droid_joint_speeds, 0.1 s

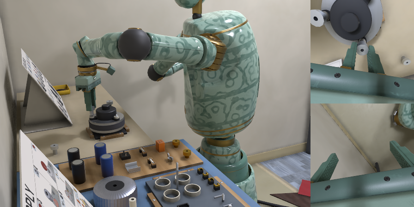R joints 57 22 123 126 83 131 -22, 34 -523 752, -2 -1 -100, 0 100 -1, 110. L joints 121 43 -110 102 131 -96 70, 520 219 930, 0 0 -100, 24 97 0, 23. Torso joints 237. Base. Camera 267 1376 1328, 1 -95 -32, -100 0 -3

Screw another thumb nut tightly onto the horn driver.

[0.00, 0.00, 0.00, 0.00, -0.01, 0.00, -0.01, 0.00, -0.29, 0.07, 0.41, 0.02, -0.06, -0.31, -1.88, 1.00, -0.001, 0.000, 0.000, 0.00]
